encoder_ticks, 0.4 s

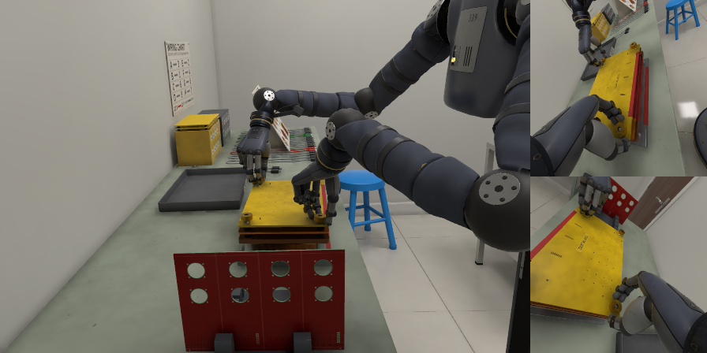R joints 34 37 -29 82 75 -76 -54, 552 -229 108, 0 -1 -100, 33 94 -1, 28, tips 14 24 124, 24 67 124, 7 68 125, -9 42 56, -22 41 52. L joints 30 38 -57 120 44 -65 6, 405 54 109, -1 1 -100, -53 85 1, 32, tips 15 -23 124, 24 -70 125, 6 -70 125, -10 -40 65, -22 -39 58. Torso joints 765. Base. Camera 456 884 448, 7 -95 -29, -100 -6 -5
2432,2467,1714,2986,2900,1181,1434,28,14,24,124,24,67,124,7,68,125,-9,42,56,-22,41,52,2394,2485,1401,3416,2543,1309,2115,32,15,-23,124,24,-70,125,6,-70,125,-10,-40,65,-22,-39,58,765,0,0,2048

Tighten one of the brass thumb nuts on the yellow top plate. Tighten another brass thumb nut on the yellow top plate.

2640,2359,1574,2676,2991,885,856,21,15,29,124,24,65,125,7,64,125,-10,40,66,-21,39,60,2246,2312,1442,3477,2048,1000,2622,24,15,-27,124,24,-66,125,6,-66,125,-10,-40,66,-22,-39,59,764,0,0,2048
